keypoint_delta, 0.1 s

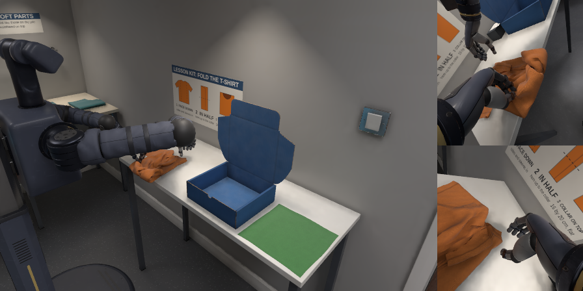R -163 657 1273, 1 100 5, 21 -5 98, 44, tips 15 18 125, 21 76 125, 4 76 125, -13 76 122, -28 79 110. L -378 686 1230, 10 100 0, -100 10 -2, 0, tips 18 -46 121, 23 -59 125, 4 -56 124, -12 -54 121, -28 -56 109. Base. Camera 1549, 1 44 90, 100 -1 0

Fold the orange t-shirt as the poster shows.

R501504504500501497502500505t500500500i500499500m500500500r500499500l500500500 L500500500t502476486i496518493m500506497r500499500l500500500 B500500500
